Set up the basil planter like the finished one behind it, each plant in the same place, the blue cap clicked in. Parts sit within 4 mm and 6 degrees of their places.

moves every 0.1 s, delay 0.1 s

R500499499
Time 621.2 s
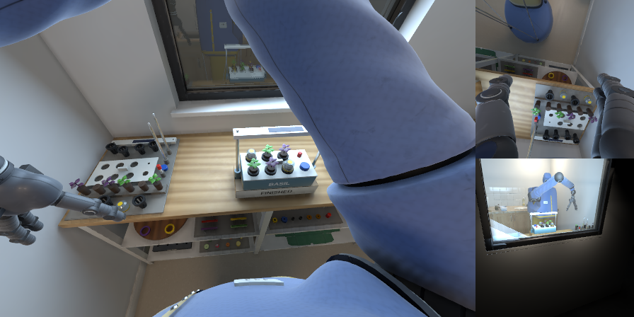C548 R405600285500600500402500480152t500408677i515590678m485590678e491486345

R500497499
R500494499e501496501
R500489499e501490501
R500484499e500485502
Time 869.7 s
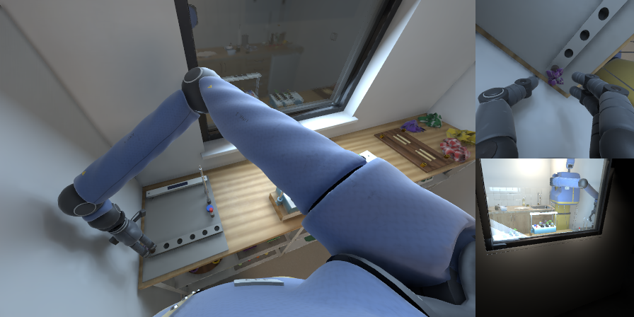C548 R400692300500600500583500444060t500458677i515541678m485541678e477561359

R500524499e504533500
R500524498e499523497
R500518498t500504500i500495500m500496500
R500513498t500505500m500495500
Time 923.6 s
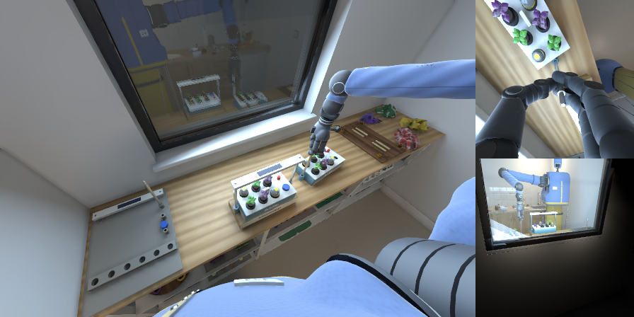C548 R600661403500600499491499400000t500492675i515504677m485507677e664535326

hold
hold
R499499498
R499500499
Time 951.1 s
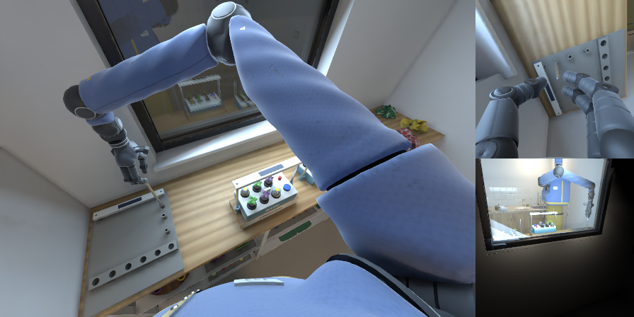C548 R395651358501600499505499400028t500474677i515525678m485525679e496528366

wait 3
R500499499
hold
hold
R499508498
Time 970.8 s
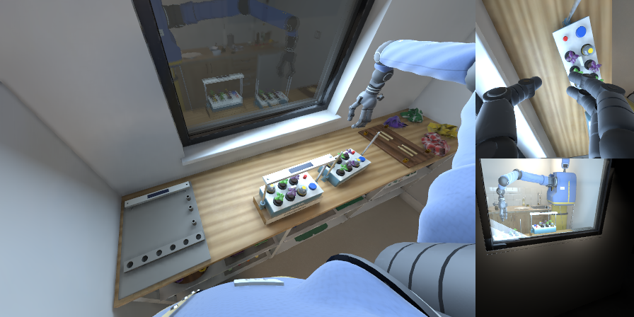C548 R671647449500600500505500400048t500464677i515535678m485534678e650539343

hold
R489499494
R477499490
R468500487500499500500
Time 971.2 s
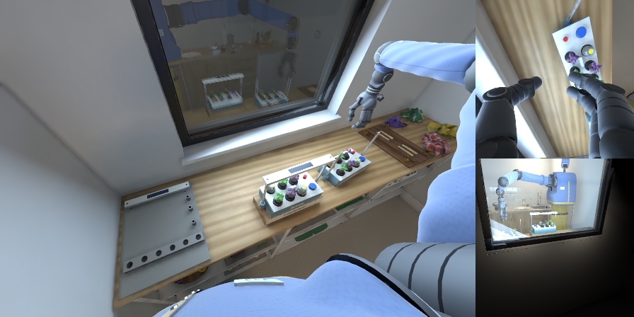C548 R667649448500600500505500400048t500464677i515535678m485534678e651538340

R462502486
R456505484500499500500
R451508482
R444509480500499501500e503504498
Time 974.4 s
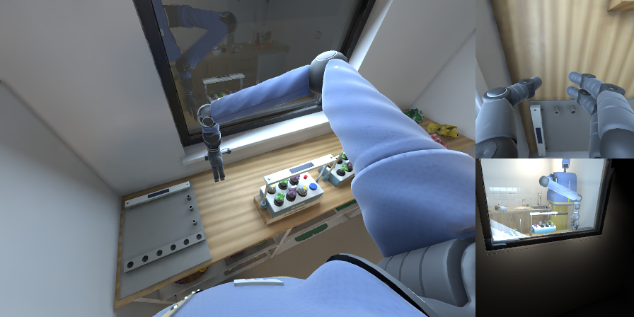C548 R469686386501600499529499404048t500464677i515535678m485534678e566555382

R437515484500499501500e441517498
R437515485500499501500
R438515486
R438516486501499501500
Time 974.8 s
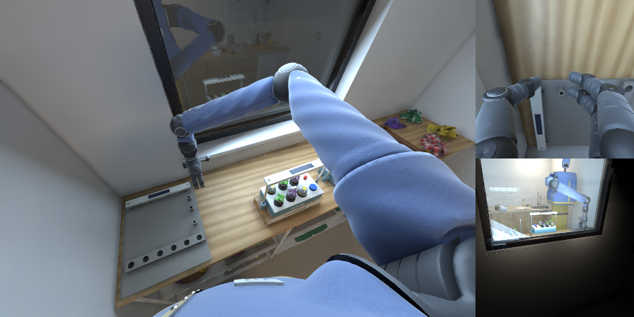C548 R439695379501600499531499405048t500464677i515535678m485534678e533566380

R438515488501498501500
R438515488
R438515489501498500500e438515479
R443514493e442513477
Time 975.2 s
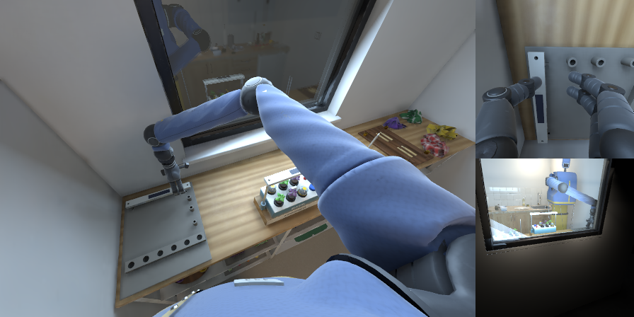C548 R413702374501600499533499405048t500464677i515535678m485534678e507573372

R449512495501498501500e450513477
R458509498501498501500
R468510499501498501500
R478506501
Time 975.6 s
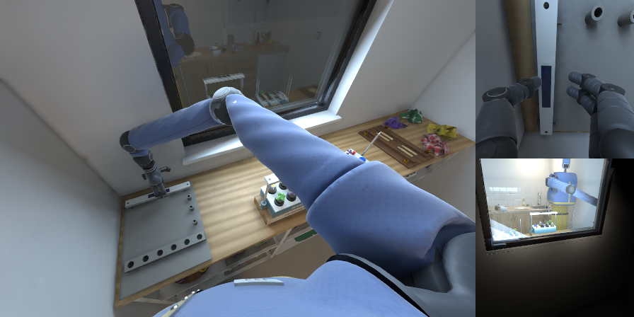C548 R392707373501600499536499407048t500464677i515535678m485534678e488576363

R487504500501499501500
R494502499
hold
hold
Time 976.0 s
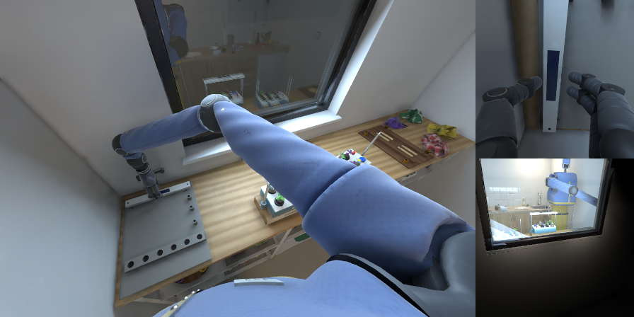C548 R387709374500600500537500407048t500464677i515535678m485534678e484578361

hold
hold
hold
R501499500
hold
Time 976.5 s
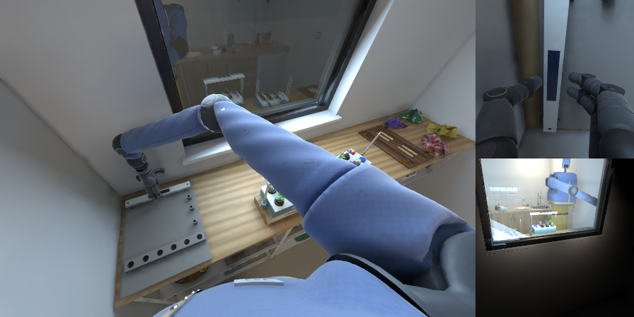C548 R387708374500600500537500407048t500464677i515535678m485534678e485578361

hold
hold
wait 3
R498507500
R496514501
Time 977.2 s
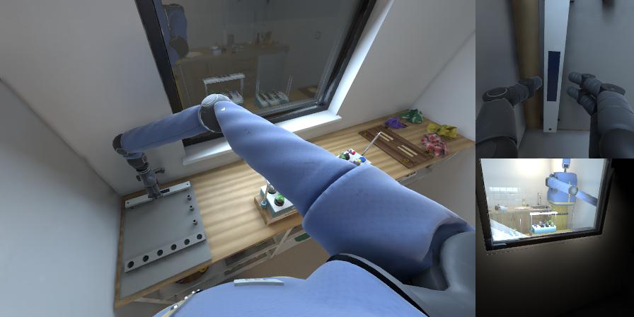C548 R387709374500600500537500407048t500464677i515535678m485534678e484578361

R497516500
R498513499t500504500i500496500m500496500
R500510498t500505500i500495500
R501507499t500505500i500495500m500496500
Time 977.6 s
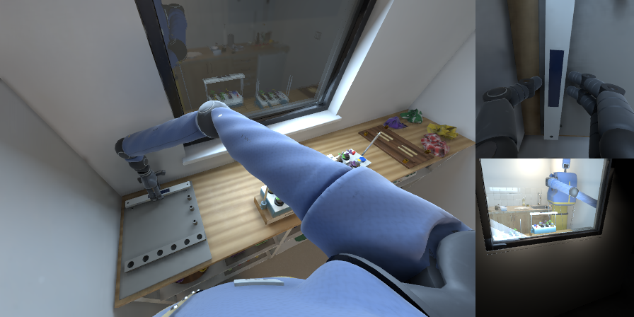C548 R386715374500600500537500407047t500465677i515534678m485534678e482582359

Rt500505500i500495500m500496500
Rt500505500i500495500m500496500
Rt500499500i500499500m500496500
Rt500504499i500497499m500498500
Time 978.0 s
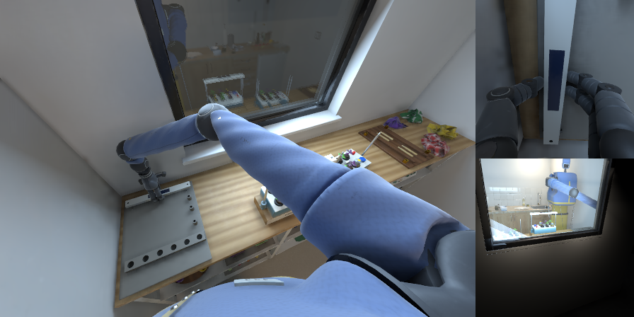C548 R386717374500600500537500407037t500470677i515529679m485529678e482584358

Rt500512496i500491497m500492498
Rt500521493i500486496m500487496
Rt500521492i500484495m500485495
Rt500521493i500483495m500485495
R501497499
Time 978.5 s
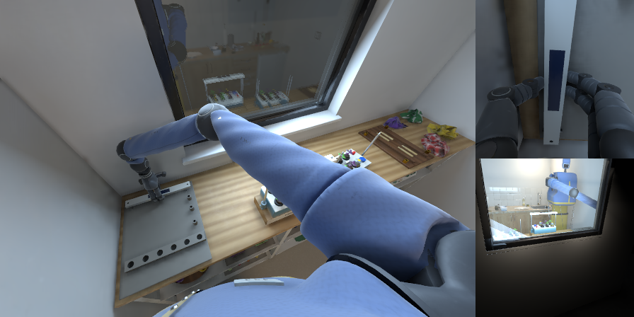C548 R386717374500600500537500407034t500472676i515528678m485529678e482584358

R505491499
R512484499m500484495
R524481500
R535481501
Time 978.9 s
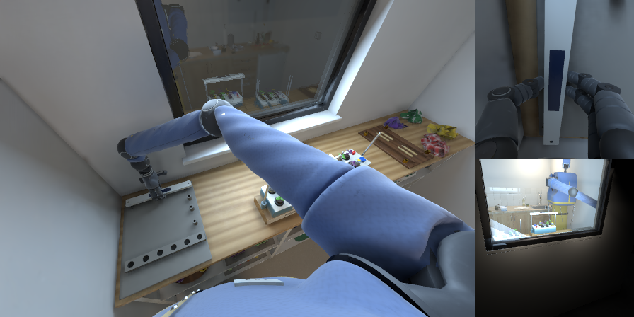C548 R391712374500600500537500407034t500472676i515528678m485528678e489580363

R544482503
R551482504499499499500e545483523
R558483506
R561482507
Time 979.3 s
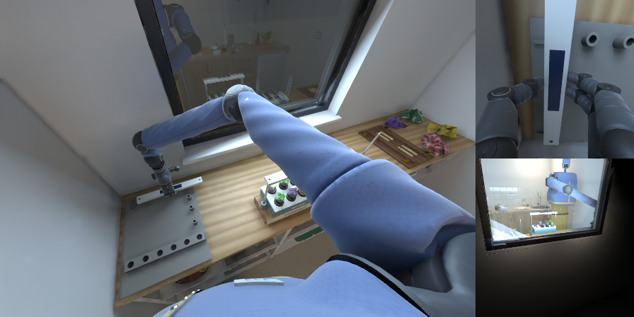C548 R412705376500600501538501407034t500472676i515528678m485528678e509573373

R563483508
R563483509
R563483509e560483512
R563483509e559482510
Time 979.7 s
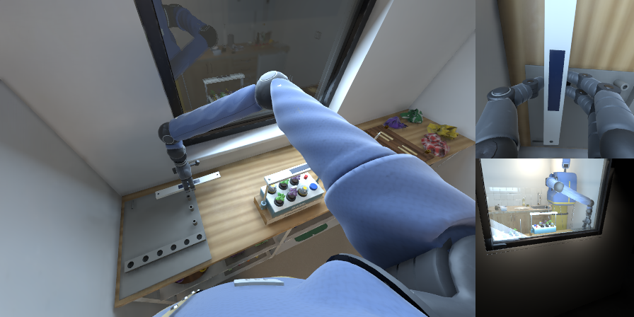C548 R439699380500600500538500407034t500472676i515528678m485528678e536566380

R561483510e559483506
R562486510e559488503
R562482512
R563486511
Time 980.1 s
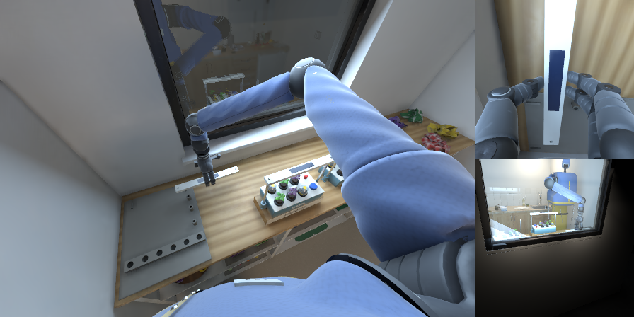C548 R466692384500600500538500407034t500472676i515528678m485528678e563558382

R562484512e559484494
R562485512e557485491
R562486513500499499500e558487488
R562487513e557488486
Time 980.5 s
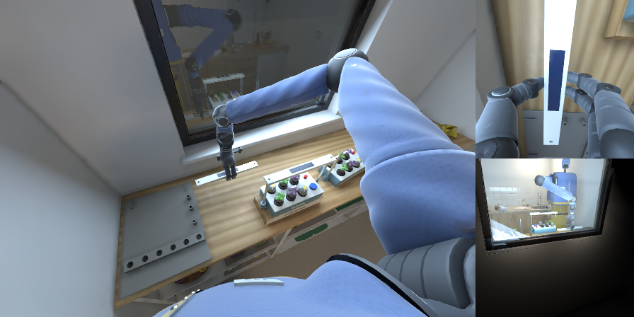C548 R493685390500600500538500408034t500472676i515528678m485528678e588551378

R562487514500499500500e555487483
R562487515500499500500
R562489514500499499500
R561486514500498499500
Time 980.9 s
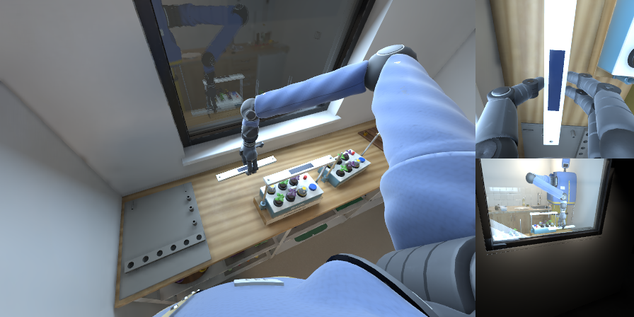C548 R521683397500600500540500408034t500472676i515528678m485528678e613548369

R561486514e547491475
R562487514500498499500e546492473
R562486515e544494472
R562486515500499499500e541495472
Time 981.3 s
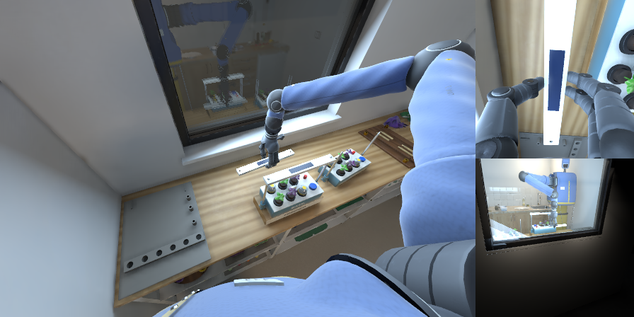C548 R548676403500600500542500409034t500472676i515528678m485528678e633543357

R562486514500498500500e538495471
R561487515e534496472
R561486515500499499500e530497474
R561485516e526498476
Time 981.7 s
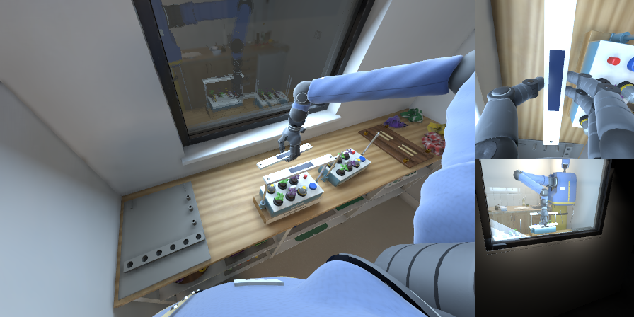C548 R575671410499600500544500410034t500472676i515528678m485528678e648541344

R561485515500499499500e525500476
R561485515e523501477
R561485516501499499500e518498480
R561485516e515500483
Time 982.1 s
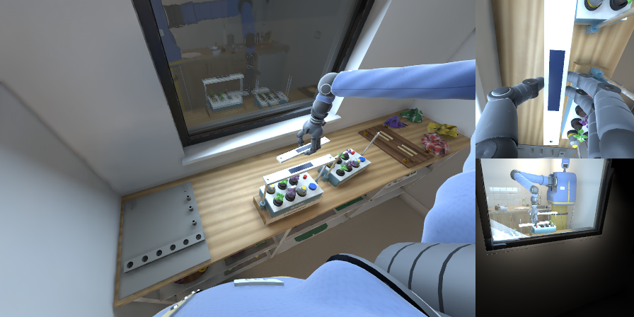C548 R602666417500600500545500411034t500472676i515528678m485528678e658540334

R560484516e512500486
R561485515e509499489
R561485515e506498492
R561484516500499499500
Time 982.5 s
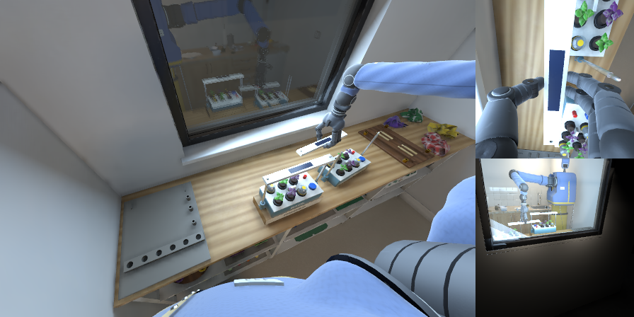C548 R629660424499600500546500411034t500472676i515528678m485528678e664539327

R560484516
R560485515
R561485516
R560484516e490498512
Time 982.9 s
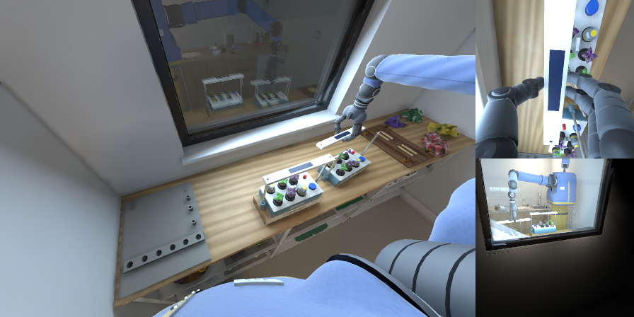C548 R656655431499600499547500412034t500472676i515528678m485528678e664539326

R555485514e487497515
R548486513501499498500e485500518
R540489510e484501519
R531491508
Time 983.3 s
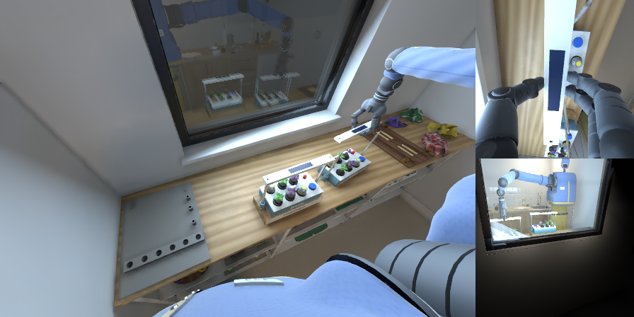C548 R678650437499600500547500412034t500472676i515528678m485528678e660537331

R521493505
R513494503
hold
R500497499
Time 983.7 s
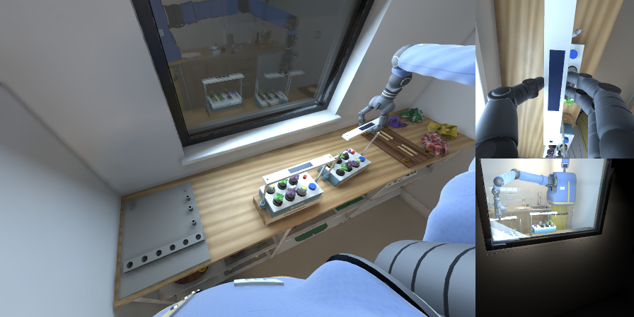C548 R685649439500600500547500412034t500472676i515528678m485528678e657537334

hold
hold
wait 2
R497497497
hold
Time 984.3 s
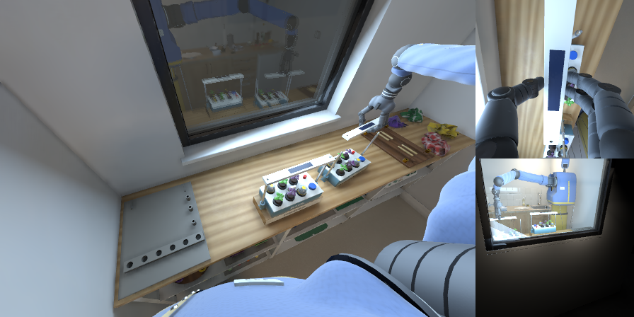C548 R685649439501600500547500412034t500472676i515528678m485528678e657538334

R498497497
hold
hold
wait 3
R495498490
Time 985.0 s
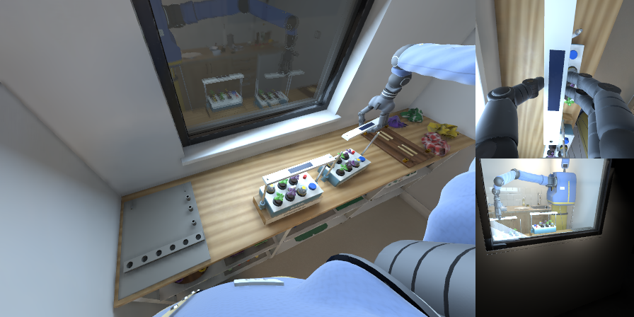C548 R684649439501600500547500412034t500472676i515528678m485528678e657537334

R490500482499500500500
R487501476
R485502474499500500500
R486502474498500500500
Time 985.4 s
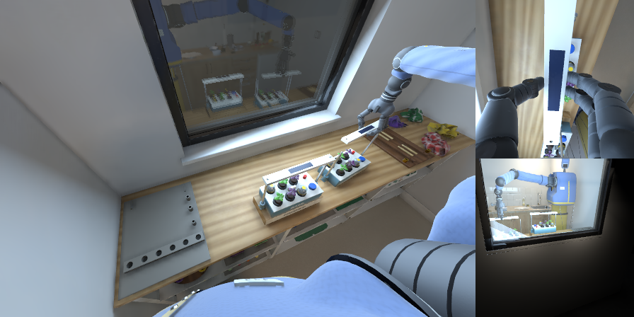C548 R680650432501600499547499412034t500472676i515528678m485528678e662537328

R487503477
R488503481499500500500
R490504484499500500500
R494504488
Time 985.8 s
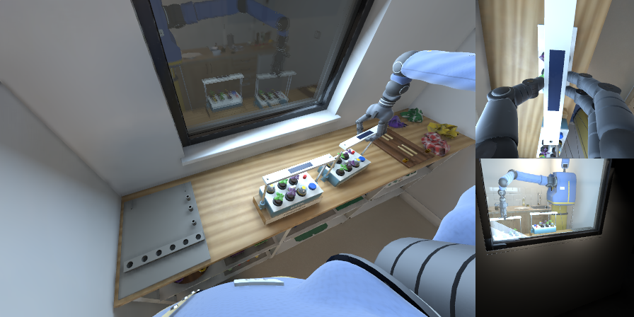C548 R675653423502600497547497412034t500472676i515528678m485528678e669539319

R496504492499500500500
R497504495
R498505497
R499504498
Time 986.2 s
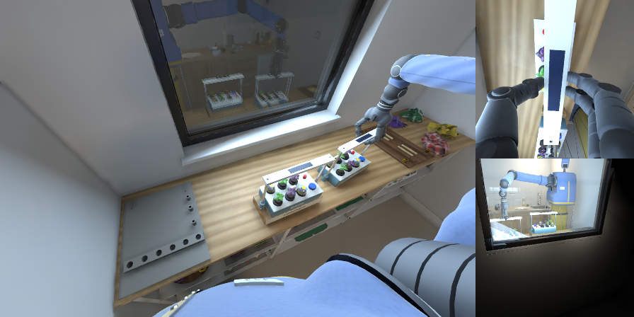C548 R674656421502600496547496412034t500472676i515528678m485528678e670540318

R499504499
R499506498
R499509498
R499508498
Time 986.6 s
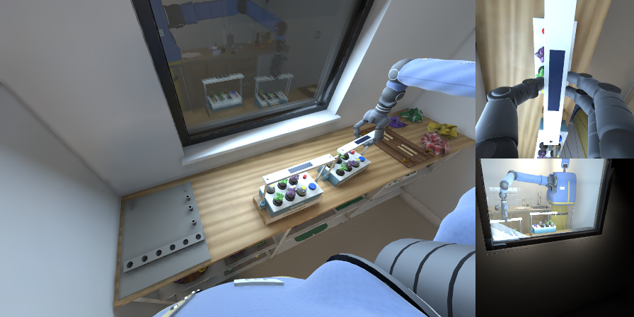C548 R674659421502600496547496412034t500472676i515528678m485528678e669542319

R498506499
R498502498
hold
R499497498
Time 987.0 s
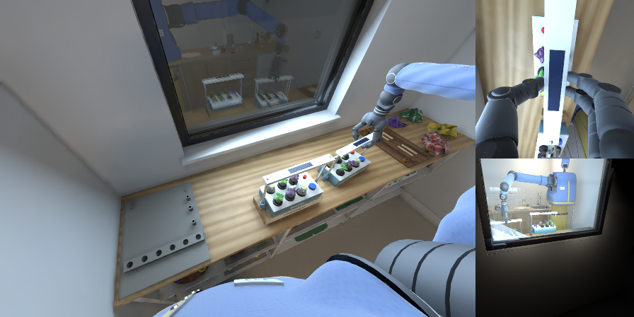C548 R674662421502600496547496412034t500472676i515528678m485528678e669543319

hold
Rt500519494m500483495
hold
R499498498t500510497i500491498m500492498
Rt500501500i500501500m500501500
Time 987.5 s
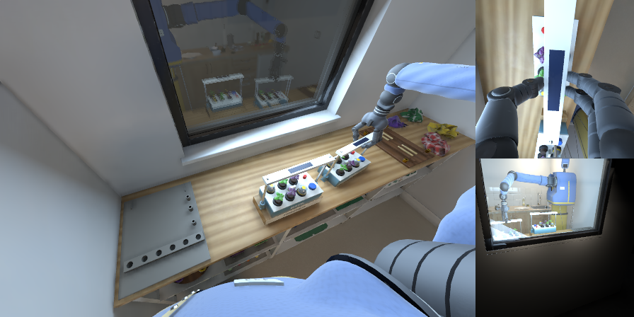C548 R674662421502600496547496412035t500471676i515528678m485528678e669543319

Rt500499500i500502500m500502500
Rt500498500i500503500m500503500
Rt500497500i500503500m500503500
Rt500492500i500507500m500507500
Rt500489500i500509500m500509500
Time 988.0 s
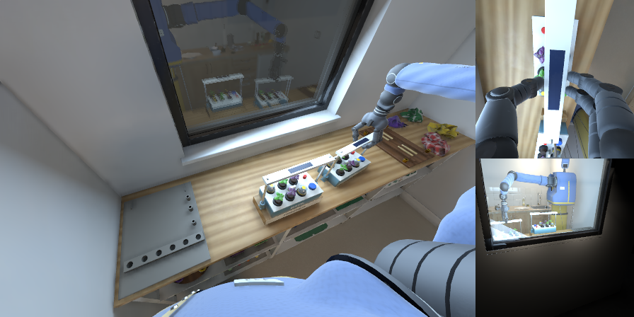C548 R674662421502600496547496412041t500468677i515532678m485532678e669543319

Rt500491500
hold
hold
hold
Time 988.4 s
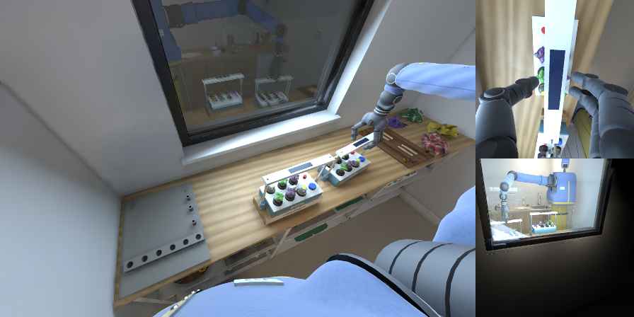C548 R674662421502600496547496412059t500458677i515540678m485540678e669543319

hold
R499489498e497496503
R499480499501500500500e497492503
R500473504
R502471509501500500500t500496500i500504500m500504500
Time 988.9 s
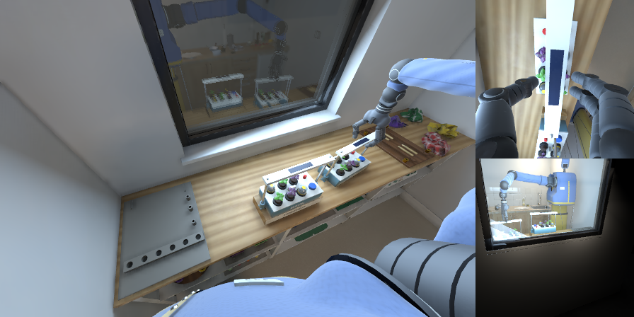C548 R674655422501600497547497412060t500458677i515540678m485540678e670539318

R504471519t500488500i500512500m500512500
R505472529t500485500i500515500m500515500
R505476534501500500500
R506480533
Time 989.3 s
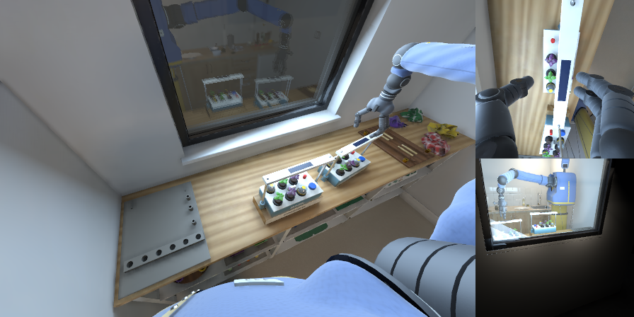C548 R677644434501600498548498412086t500445677i515553678m485553678e662535328

R506484527501500500500m500502500
R504486521
R504489513
R502492508502500500500
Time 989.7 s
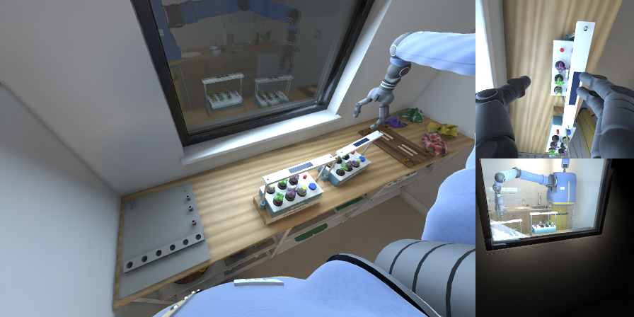C548 R680639444500600499548499412090t500443677i515555678m485555678e652534338

R500496503
hold
R498498498500500499500
hold
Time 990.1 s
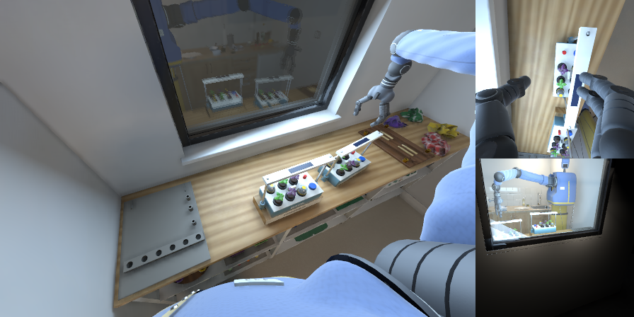C548 R680638445500600500548500412090t500443677i515555678m485555678e651534339

hold
hold
hold
hold
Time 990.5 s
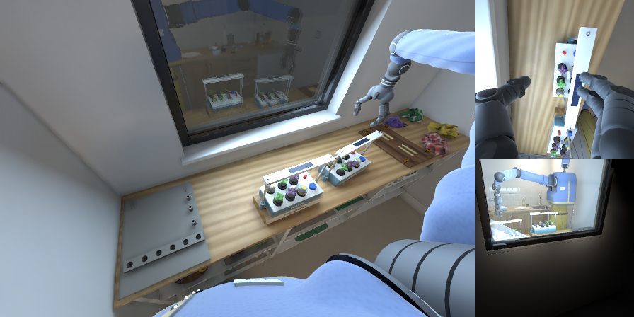C548 R680638445501600500548500412090t500443677i515555678m485555678e652534339

hold
hold
R499498497
hold
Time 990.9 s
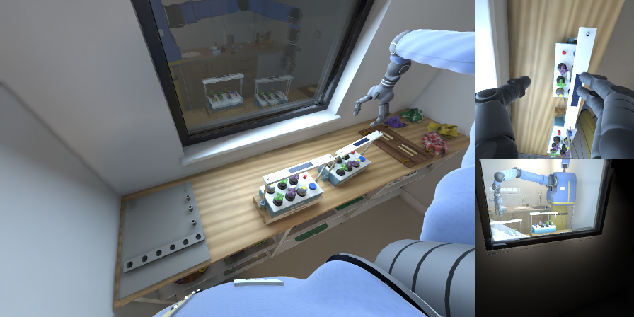C548 R680638445501600500548500412090t500443677i515555678m485555678e652534339

hold
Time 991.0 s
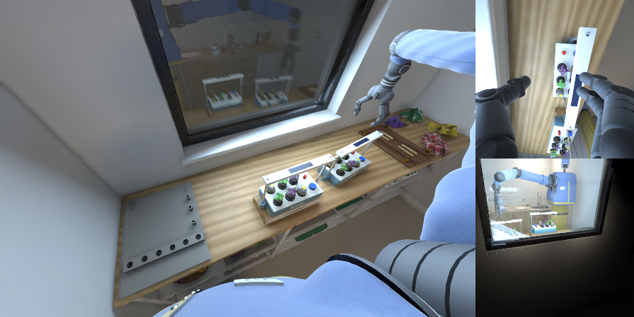C548 R680638445501600500548500412090t500443677i515555678m485555678e652534339

hold
hold
hold
hold
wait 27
done
